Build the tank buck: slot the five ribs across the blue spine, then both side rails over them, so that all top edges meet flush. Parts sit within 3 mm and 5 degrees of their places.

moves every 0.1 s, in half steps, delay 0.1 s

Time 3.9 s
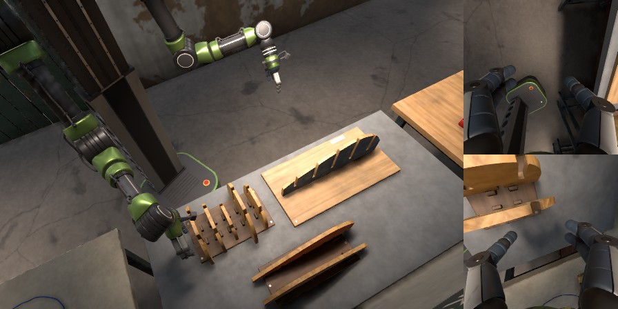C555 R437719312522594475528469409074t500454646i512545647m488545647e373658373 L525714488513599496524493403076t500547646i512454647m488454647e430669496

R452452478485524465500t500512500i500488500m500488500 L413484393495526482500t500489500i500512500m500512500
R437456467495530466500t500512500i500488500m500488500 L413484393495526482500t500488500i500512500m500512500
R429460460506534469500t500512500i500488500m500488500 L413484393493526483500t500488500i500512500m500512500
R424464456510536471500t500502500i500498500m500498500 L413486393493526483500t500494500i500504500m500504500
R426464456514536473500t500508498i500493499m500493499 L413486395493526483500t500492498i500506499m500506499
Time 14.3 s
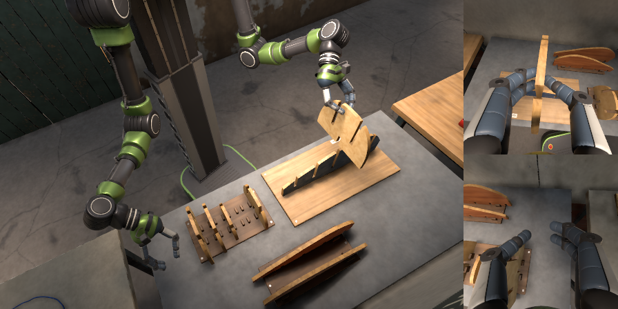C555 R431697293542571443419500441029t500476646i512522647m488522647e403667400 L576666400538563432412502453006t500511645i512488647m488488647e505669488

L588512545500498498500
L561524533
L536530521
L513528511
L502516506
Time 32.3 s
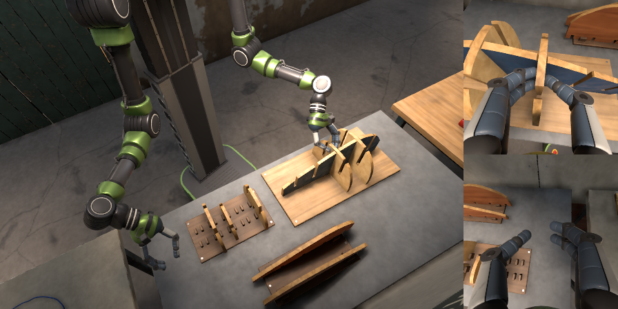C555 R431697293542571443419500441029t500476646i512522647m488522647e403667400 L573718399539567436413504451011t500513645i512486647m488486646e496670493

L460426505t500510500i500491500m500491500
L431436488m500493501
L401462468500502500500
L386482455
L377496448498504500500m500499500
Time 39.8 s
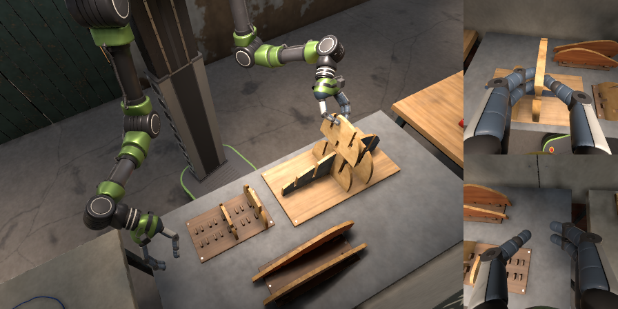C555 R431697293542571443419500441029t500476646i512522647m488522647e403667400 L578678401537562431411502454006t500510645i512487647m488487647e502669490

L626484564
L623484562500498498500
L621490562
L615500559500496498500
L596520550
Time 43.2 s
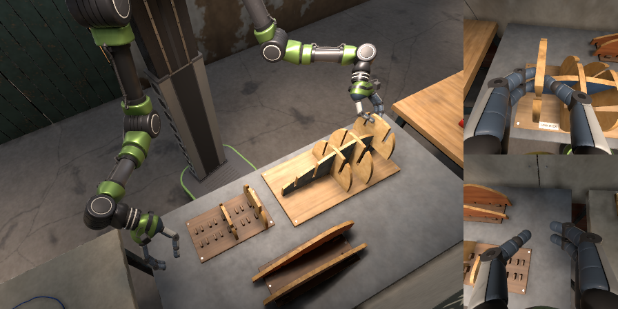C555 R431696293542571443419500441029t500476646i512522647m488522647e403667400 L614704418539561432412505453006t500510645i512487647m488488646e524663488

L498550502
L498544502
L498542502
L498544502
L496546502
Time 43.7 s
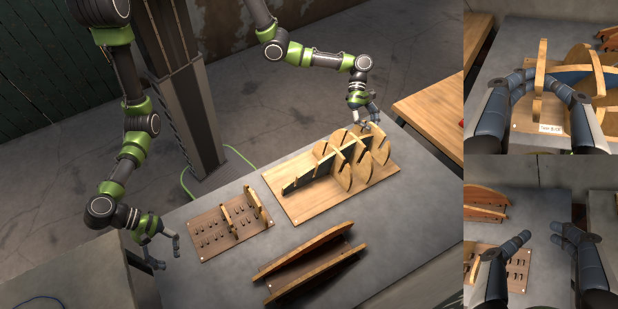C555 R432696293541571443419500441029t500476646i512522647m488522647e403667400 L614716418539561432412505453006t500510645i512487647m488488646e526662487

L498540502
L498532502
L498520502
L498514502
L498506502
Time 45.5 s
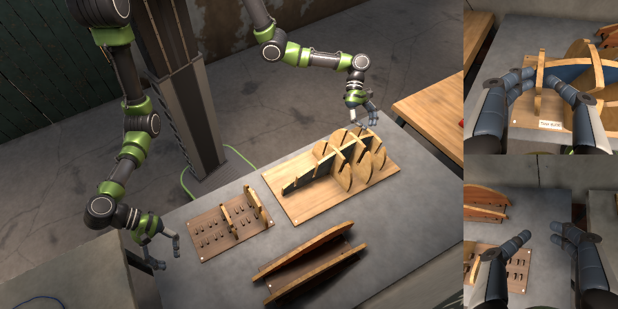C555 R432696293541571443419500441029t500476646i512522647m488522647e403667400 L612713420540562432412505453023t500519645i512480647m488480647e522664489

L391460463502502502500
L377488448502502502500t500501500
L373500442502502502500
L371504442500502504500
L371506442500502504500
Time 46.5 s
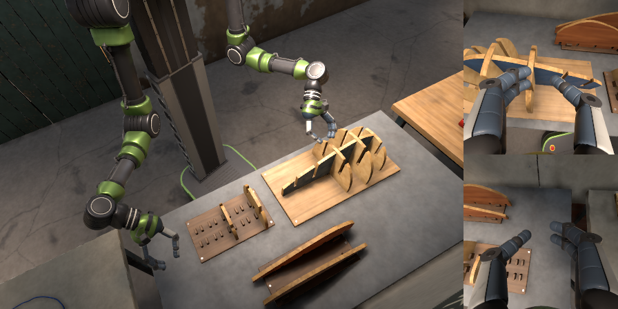C555 R431697293541571443419500441029t500476646i512522647m488522647e403667400 L563706400536565434411503454030t500524645i512477647m488477647e489671497

L375508444
L375506444500502504500
L373506444500502504500
L373506444502502504500
L373506444
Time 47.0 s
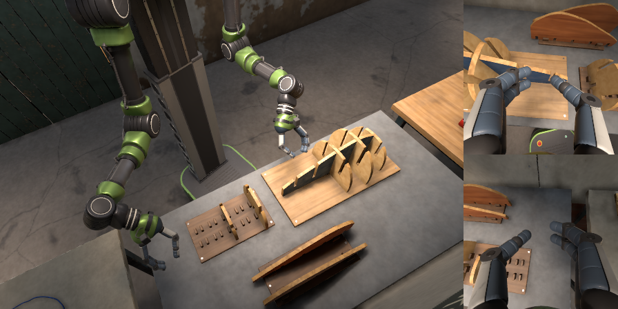C555 R431697293541571443419500441029t500476646i512522647m488522647e403667400 L536708387535568435411502455030t500524645i512477647m488477647e485671503

L375506442502502504500
L375506442
L375504442500504504500
L377506446500504504500
L390512449
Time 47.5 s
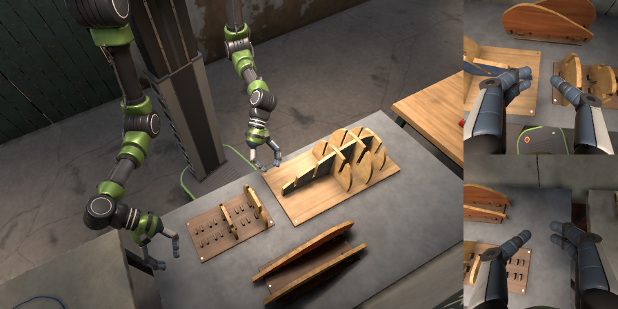C555 R431697293541571443419500441029t500476646i512522647m488522647e403667400 L509709374533569436410502456030t500524645i512477647m488477647e488671502

L406518453502502504500
L437530463
L464536473
L487530487
hold
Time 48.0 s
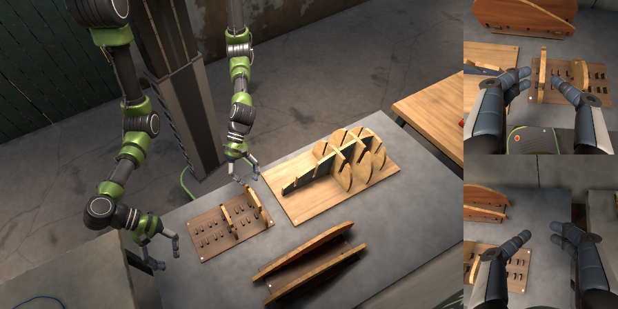C555 R431697293542571443419500441029t500476646i512522647m488522647e403667400 L491715364531571437410501457030t500524645i512477647m488477647e488671493

hold
hold
hold
hold
hold
L502500502
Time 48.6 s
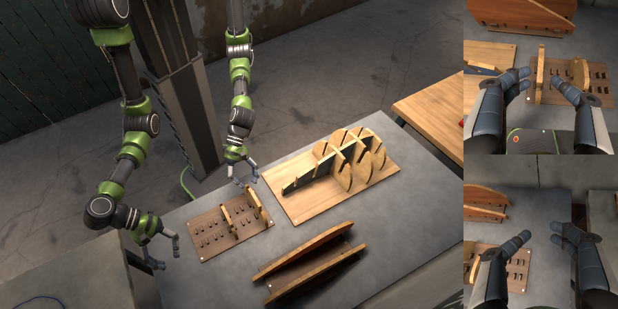C555 R431697293542571443419500441029t500476646i512522647m488522647e403667400 L491716363531571436410500457030t500524645i512477647m488477647e489671493

hold
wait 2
L504516498t500496500i500505500m500505500
L506534494498500500500t500495500i500506500
L509550487i500506500m500505500
L509556485t500495500i500506500m500506500
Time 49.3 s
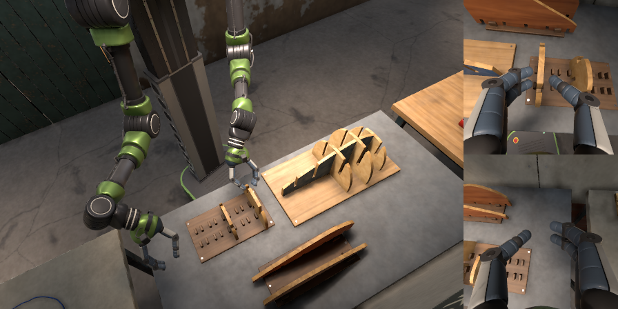C555 R431697293542571443419500441029t500476646i512522647m488522647e403667400 L491720362531571436410500457023t500521645i512481647m488481647e489671492

L509550487t500495500i500506500m500505500
L507540491t500495500i500506500m500505500
L504522498t500495500i500506500m500506500
L502510502t500495500i500506500m500506500
Lt500501500i500502499m500506500
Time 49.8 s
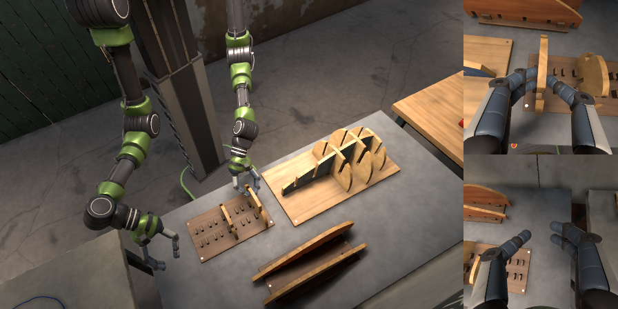C555 R431697293542571443419500441029t500476646i512522647m488522647e403667400 L493729360531570436410500457010t500515646i512488647m488488647e489670487

L500500502t500496498i500505498m500503498
Lt500486494i500511495m500509496
Lt500477489i500516493m500514493
Lt500476488i500518491m500517492
L500496504i500519491
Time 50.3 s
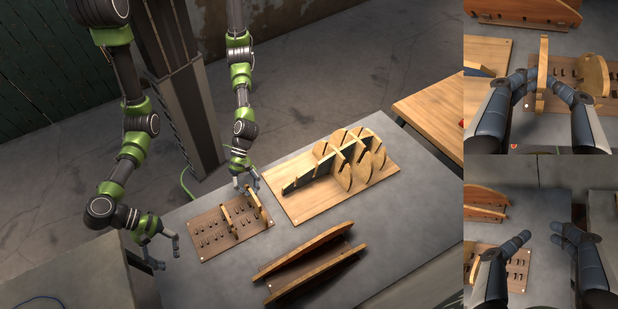C555 R431697293542571443419500441029t500476646i512522647m488522647e403667400 L493729359531570436410500457006t500513645i512489647m488489647e489670487

L500484504t500479489
L500466504
L504442504
L515428509
L540424521500498498500
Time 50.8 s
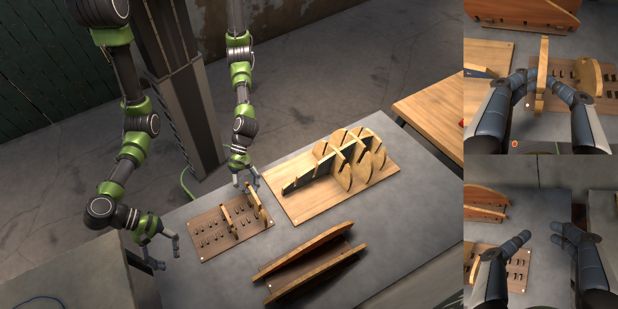C555 R431697293542571443419500441029t500476646i512522647m488522647e403667400 L494722360530571436410500457006t500512645i512490647m488489646e489670489

L567428535
L590432545
L603438554500498498500
L609440555498496496500
L611442555
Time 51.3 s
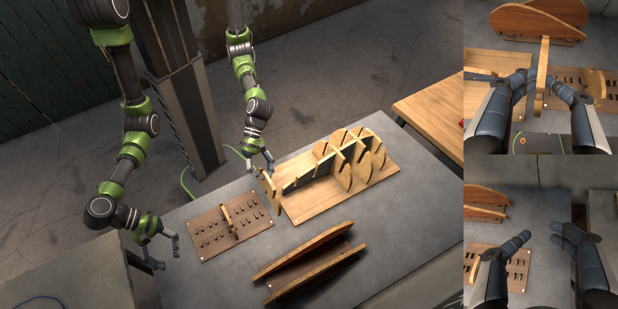C555 R431697293542571443419500441029t500476646i512522647m488522647e403667400 L512708369532570436410501456006t500512644i512489647m488489646e489671496

L611440555500496496500
L611440555500496496500
L611442555
L609442555500496496500
L604444552
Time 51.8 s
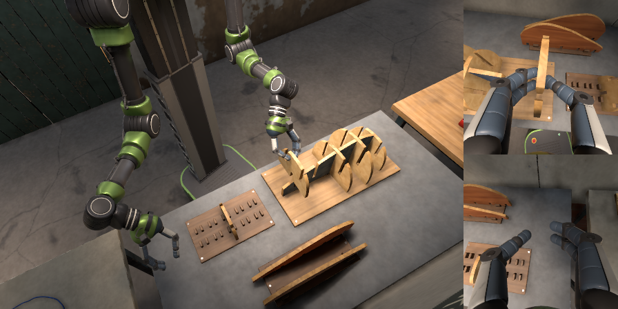C555 R431697293542571443419500441029t500476646i512522647m488522647e403667400 L535696380535569437411502454006t500512644i512489647m488489646e489671497

L598450550
L586466543500498498500
L571484536
L546506524500498498500
L525520514m500518491
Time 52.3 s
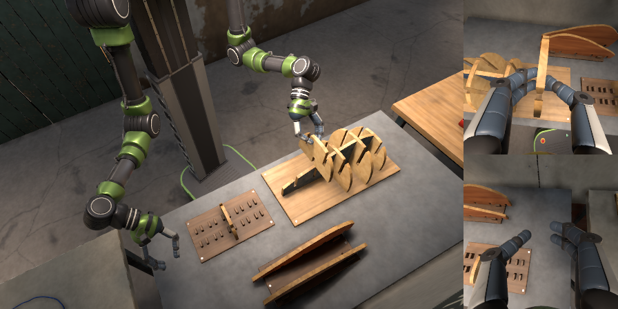C555 R431697293542571443419500441029t500476646i512522647m488522647e403667400 L552690388536569437412504453006t500512644i512489647m488489646e492671495

L509520507
L502510504500498498500
hold
hold
hold
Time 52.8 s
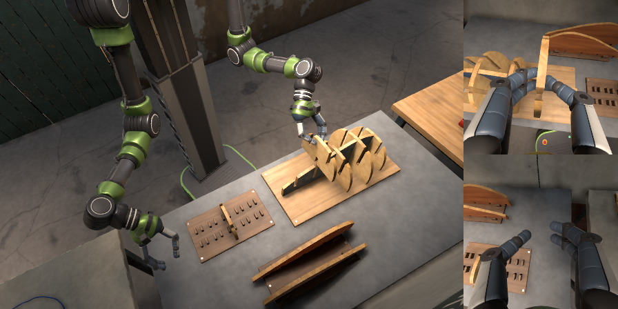C555 R431697293542571443419500441029t500476646i512522647m488522647e403667400 L554692389538569438412504452006t500512644i512489647m488489646e491671495

L500502502
L500508502498500500500
L500518502
L498528504
L498536504
L498540504
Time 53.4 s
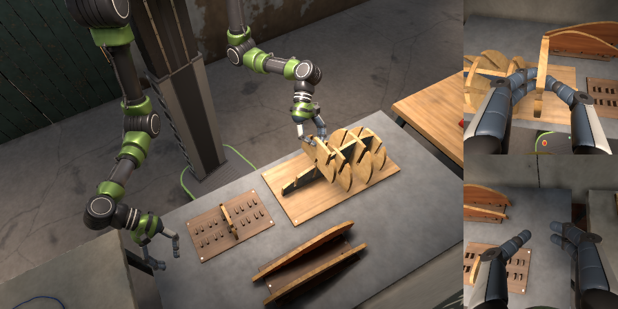C555 R431697293542571443419500441029t500476646i512522647m488522647e403667400 L554695389537568437412504452006t500512644i512489647m488489646e491671495

L500542502
L500540502
L500542502
L500542504
L498550504
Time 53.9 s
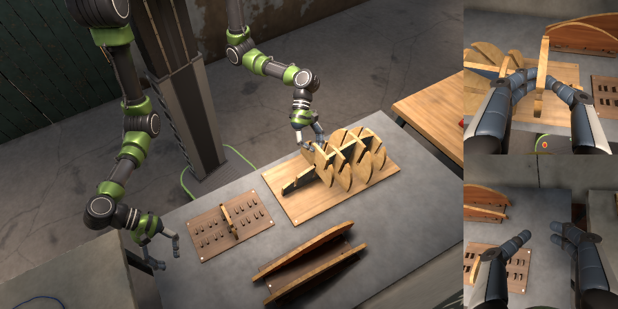C555 R431697293542571443419500441029t500476646i512522647m488522647e403667400 L554704389537568437412504452006t500512644i512489647m488489646e490671496

L498556504
L498558504
L500550502
L500544502
L500542502
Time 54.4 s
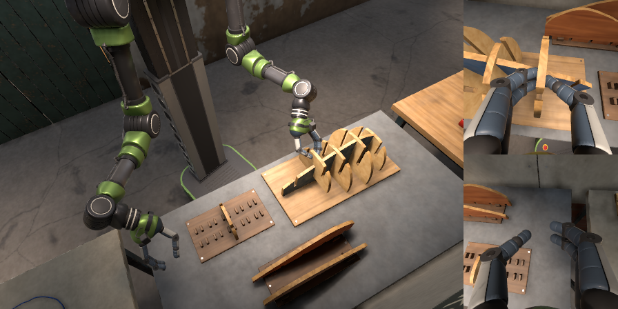C555 R431697293542571443419500441029t500476646i512522647m488522647e403667400 L554717389537568437412504452006t500512644i512489647m488489646e490671496

L498544504
L500542504
L498536504
L500526502
L498518502
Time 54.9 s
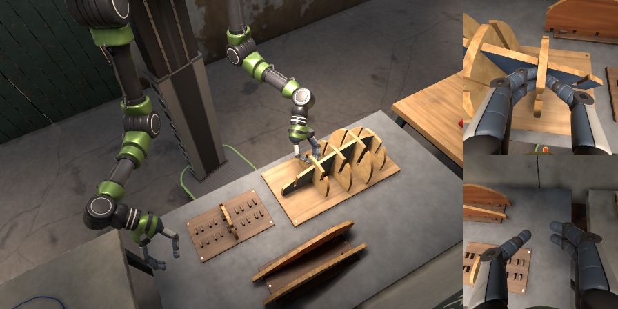C555 R431697293542571443419500441029t500476646i512522647m488522647e403667400 L554725389537568437412504452006t500512644i512489647m488489646e491671495

L500512502
L498508504
hold
hold
hold
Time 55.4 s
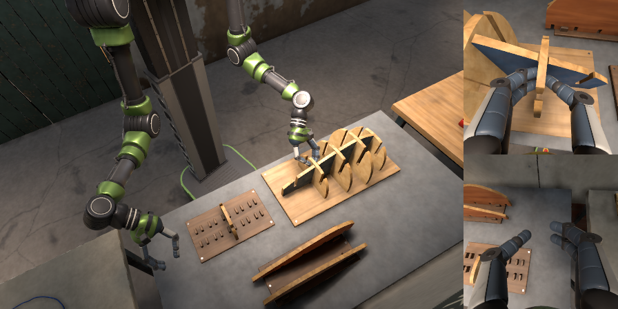C555 R431697293542571443419500441029t500476646i512522647m488522647e403667400 L554728389538568437412504452006t500512644i512489647m488489646e491671495

L500502502t500490496i500510496m500510496
L500502504t500501500i500501500m500501500
L498488506t500502500i500499500m500499500
L497468508t500502500i500497500m500497500
L493442513t500503500i500496500m500496500
L485426515t500508500i500490500m500491500
L462426505t500509500i500490499m500490500
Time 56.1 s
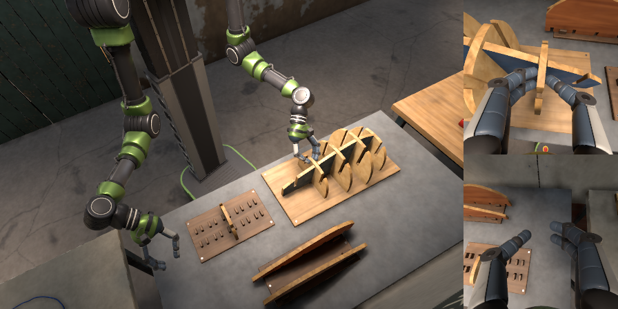C555 R431697293542571443419500441029t500476646i512522647m488522647e403667400 L553722390537568437412504452014t500516645i512486647m488486647e490671496

L433438489500502502500t500506501
L405464469m500496500
L388486457500502502500
L380502449500502502500
L377506448
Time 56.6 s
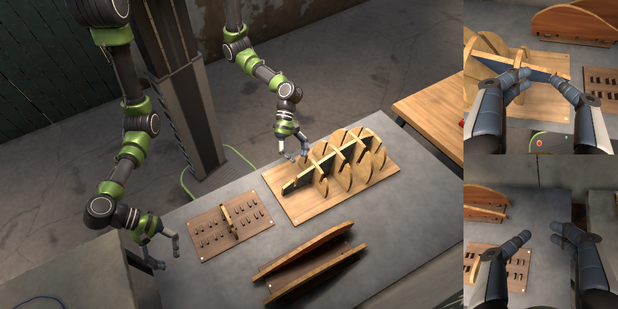C555 R431697293542571443419500441029t500476646i512522647m488522647e403667400 L534713384536569438412504453030t500524646i512477646m488477647e486671502

L377508448500504502500
L376508450
L375508448
L375508448498502504500
L377506448
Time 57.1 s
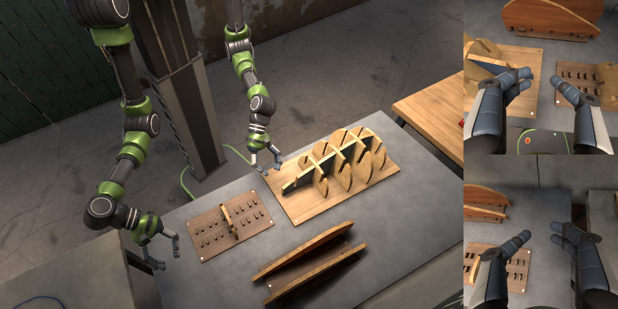C555 R431697293541571443419500441029t500476646i512522647m488522647e403667400 L510715373535570438411504454030t500524646i512477646m488477647e488671501

L378508450500504504500
L377506448
L377506448500504502500
L377506448
L382508451498504504500
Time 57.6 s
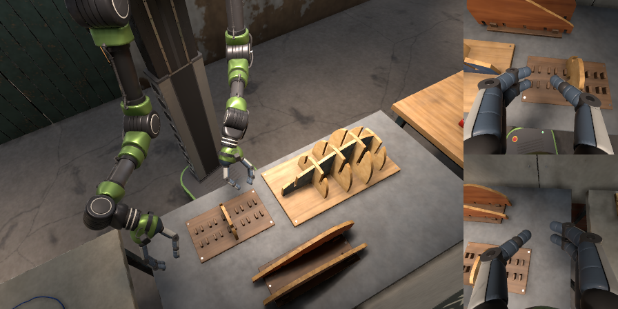C555 R431697293541571443419500441029t500476646i512522647m488522647e403667400 L484717361533570437411502455030t500524646i512477646m488477647e488671492

L394512454
L412520459
L441530467500502502500
L468536476
L489528489
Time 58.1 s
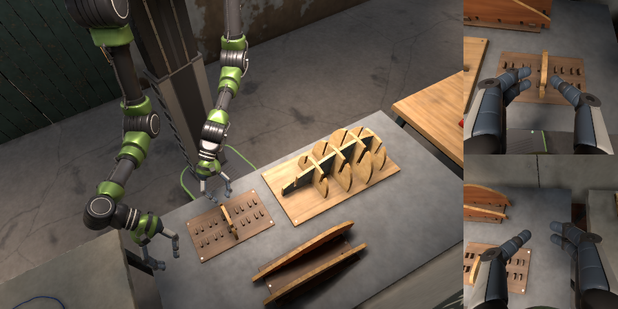C555 R431697293542571443419500441029t500476646i512522647m488522647e403667400 L464722351531571437410501456030t500524646i512477646m488477647e483668477

hold
hold
hold
hold
L502516496t500495500i500503501m500504500
L505536490t500494500i500504501m500505500
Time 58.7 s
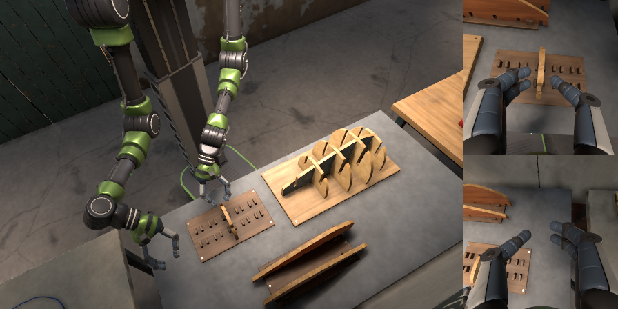C555 R431697293542571443419500441029t500476646i512522647m488522647e403667400 L464724351531571436410500457030t500524646i512477646m488477647e483668476

L507552485t500494500i500504500m500505500
L509556485t500494500i500506500m500505500
L507550487t500494500i500506500m500505500
L507540491t500494500m500505500
L504524496t500494500i500506500m500505500
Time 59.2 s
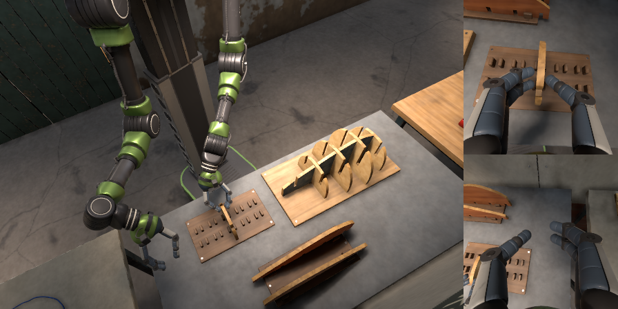C555 R431697293542571443419500441029t500476646i512522647m488522647e403667400 L465734347531571436410500457015t500515646i512483647m488484647e482666470

Lt500494500i500506500m500505500
Lt500498499i500502499m500501499
Lt500490495i500507497m500507497
Lt500482490i500513494m500514494
Lt500476487i500519492m500519492
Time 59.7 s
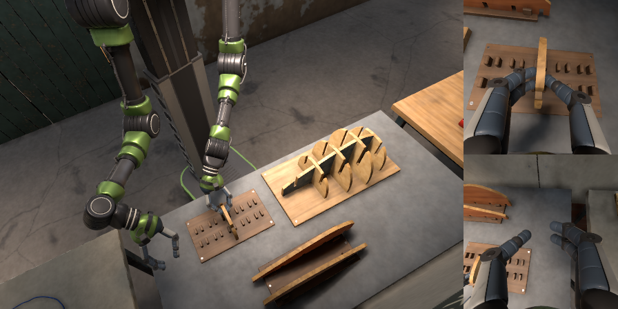C555 R431697293542571443419500441029t500476646i512522647m488522647e403667400 L466737346531571436410500457009t500512646i512486647m488486647e482666468

L500490504t500478488
L500474504i500519492m500519492
L504452506
L511432509
L534426519
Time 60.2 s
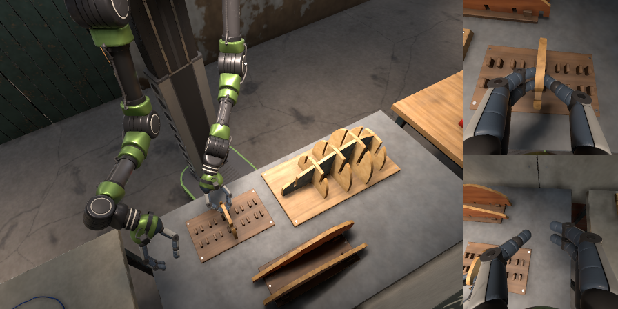C555 R431697293542571443419500441029t500476646i512522647m488522647e403667400 L466734347531571436410500457006t500510645i512487647m488487647e482666470

L565430533500498498500
L594442547
L611450555500496496500
L617454559
L619456561
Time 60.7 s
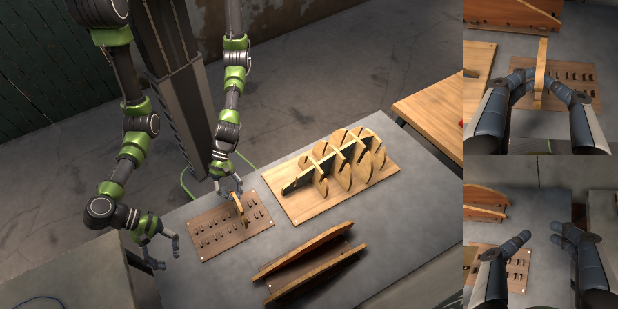C555 R431697293542571443419500441029t500476646i512522647m488522647e403667400 L480720353532571437410501456006t500510645i512487647m488487647e487669482

L619456559498498496500
L619456559
L619456559500496496500
L621456560
L617456561500496496500
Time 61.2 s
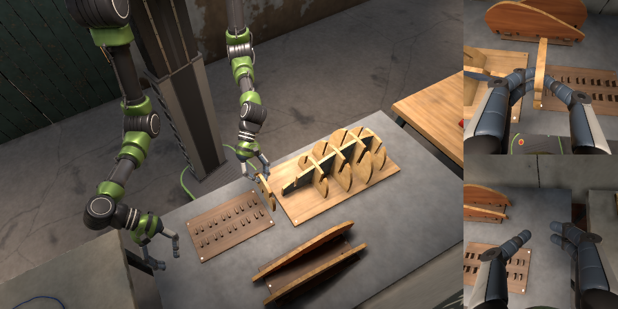C555 R431697293542571443419500441029t500476646i512522647m488522647e403667400 L505711365534570437411502455006t500510645i512487647m488487647e489671494

L613458557
L600468552
L588484543500496498500
L565504533
L540520521
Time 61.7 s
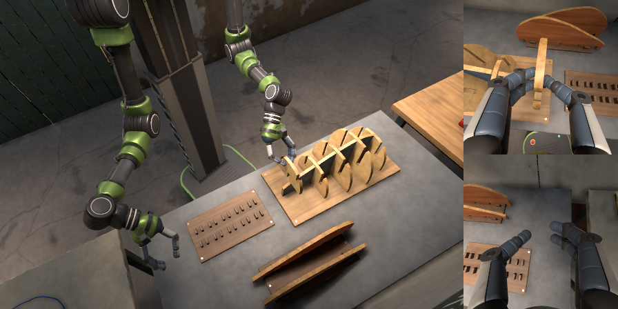C555 R431697293542571443419500441029t500476646i512522647m488522647e403667400 L530704377536569437412503453006t500510645i512487647m488487647e488671499

L517524511
L504516506
L500506504
hold
hold
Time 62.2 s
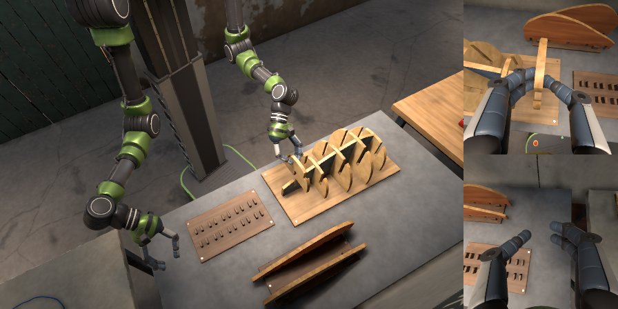C555 R431697293542571443419500441029t500476646i512522647m488522647e403667400 L533707379537569438412504453006t500510645i512487647m488487647e488671499

hold
L500502500500500498500t500480489i500519491m500519491
L498508500502500496500
L498518500
L498528502
L500536502
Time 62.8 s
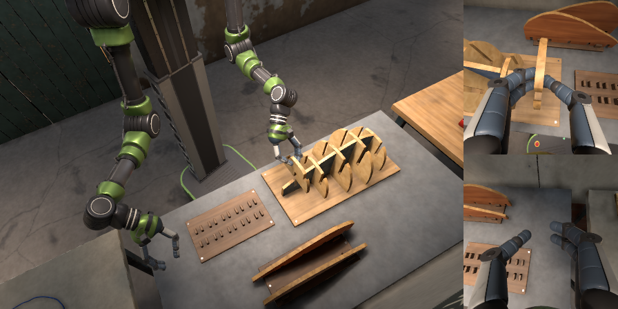C555 R431697293542571443419500441029t500476646i512522647m488522647e403667400 L533710379538569438412506453006t500510645i512487647m488487646e488671499

L500538502
L500540502
L500542504
L500542504
L500542504
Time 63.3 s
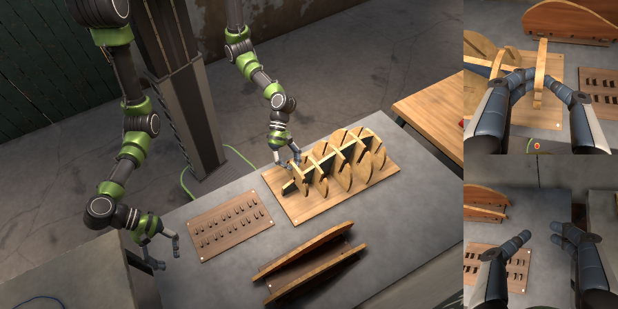C555 R431697293542571443419500441029t500476646i512522647m488522647e403667400 L533719379538569438412506453006t500510645i512487647m488487646e488671498

L500542502
L498542502
L498548504
L498552504
L500548504
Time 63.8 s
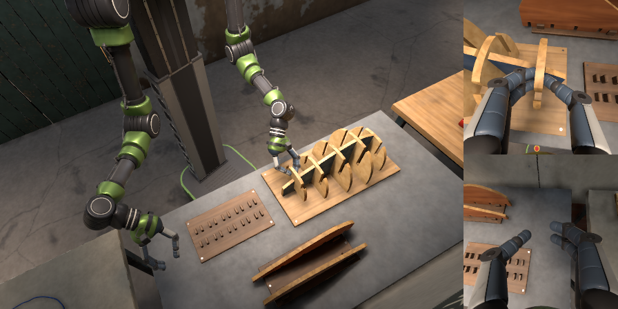C555 R431697293542571443419500441029t500476646i512522647m488522647e403667400 L533728379538569438412506453006t500510645i512487647m488487646e489671497

L500538504
L500524502
L500516502
L500510502
hold
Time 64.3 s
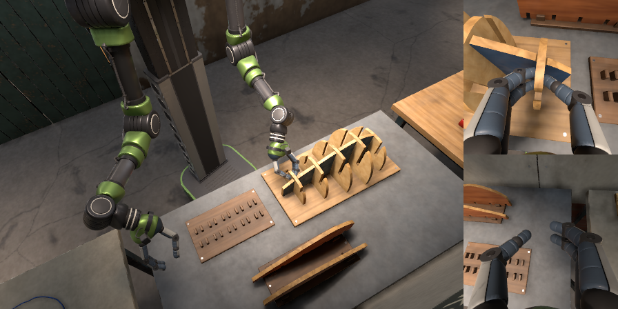C555 R431697293542571443419500441029t500476646i512522647m488522647e403667400 L533736379538569438412506453006t500510645i512487647m488487646e490671495

hold
hold
R500486504498498502500t500495500i500505500m500505500 L500502504t500490496i500510496m500510496
R502478504496496504500 Lt500499500i500501500m500501500
R508484505491486509500 L498492506t500501500i500498500m500499500
R515500509485476513500 L496478506t500502500i500497500m500497500
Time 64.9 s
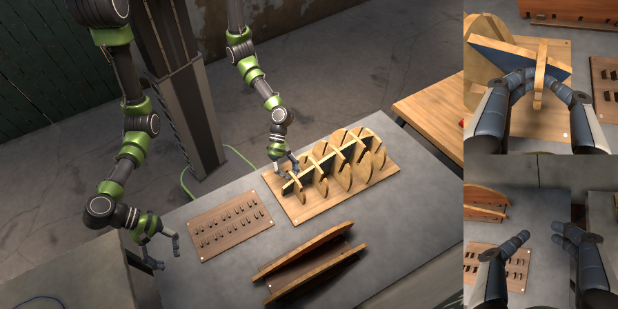C555 R431695293541571442420498440037t500472646i512526647m488526647e403667400 L533736379538569438412506453008t500511645i512486647m488486647e490671495

R521516510480464520500 L495462508t500503499i500496499m500496499
R523522512476458524500 L495448510t500509500i500493500m500492500
R523522512472452528500 L493436517500502500500t500511500i500493500m500491500
R523522514472450528500 L496428522498504500500m500494500
R523520512472448528500 L505420532494508500500m500498500
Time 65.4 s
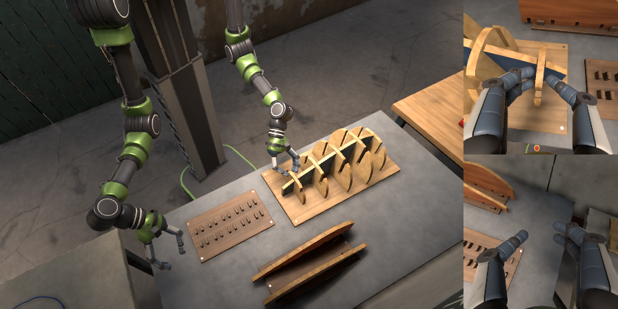C555 R436698295546568443442475423039t500471646i512527647m488527647e404667398 L532727381538569438412506453026t500521645i512479647m488478647e488671500

R523520512472448530500 L513418543490514501500
R523518510472448530500 L526420552486522499500
R523516510472450530500 L533422560484526499500
R521514510474448530500 L537424563482528497500
R521512510474448530500 L539424563480528500500
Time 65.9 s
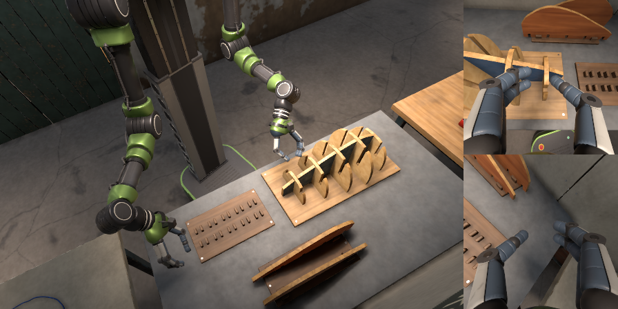C555 R440702297552567448477452415039t500471646i512527647m488527647e406666397 L535711389530564430407503463030t500524645i512477647m488477647e484670504

R519510509476448530500 L537430561482528499500
R517508509476448530500 L537434555482528499500
R515506507478446530500 L532448552484526497500
R515502507478446528500 L530464546486522499500
R513500507480444528500 L521492534490516499500
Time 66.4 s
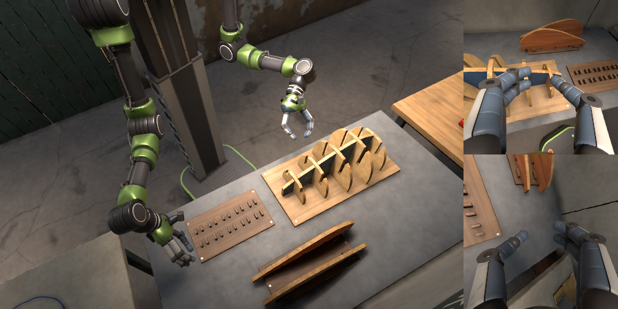C555 R445705298556571458526436427039t500471646i512527647m488527647e409665394 L543696402514553416401500484030t500524645i512477647m488477647e483671502

R513498507480444526500 L512512521
R511498507480444526500 L505518510
R509496507480444524500
R509496507478442522500
R507494507478442520500
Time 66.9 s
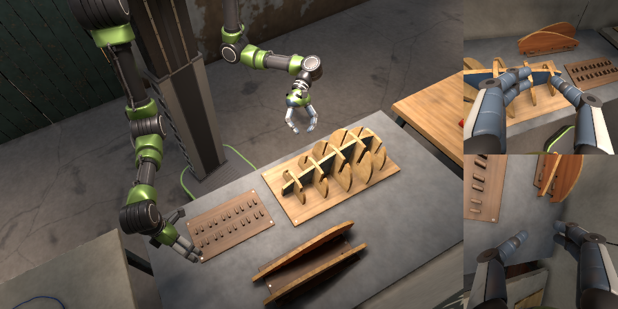C555 R447705300558576471563436456039t500471646i512527647m488527647e411665393 L545697405509550414401500489030t500524645i512477647m488477647e484671501

R507494507476442520500
R507494507475444518500
R507494507473444516500
R507494507471444514500
R505496510469444513500
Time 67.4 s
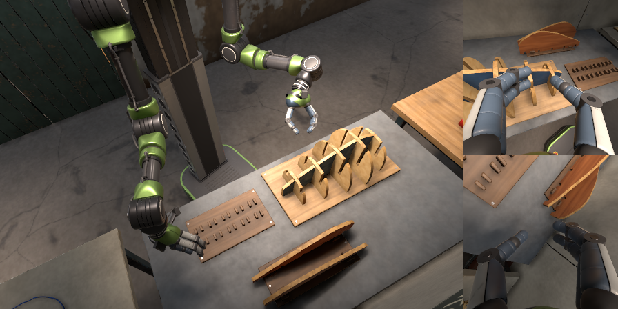C555 R449704301557580481581441499039t500471646i512527647m488527647e412665395 L545697405509550414401500489030t500524645i512477647m488477647e484671501

R505494508469444511500
R505494508469444509500
R504494506467444509500
R502496506466444507500
R502496506466446507500
